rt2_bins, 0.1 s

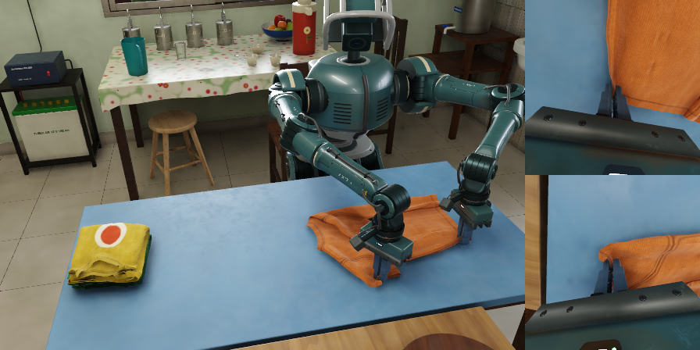R 626 -136 814, 0 -1 -100, -85 -53 1, 5. L 550 122 814, 1 1 -100, -100 0 -1, 5. Base. Camera 1357 -531 1578, -84 14 -52, 19 98 -4

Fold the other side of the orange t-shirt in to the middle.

0 128 128 128 128 128 128 239 128 128 128 128 128 128 255 128 128 128
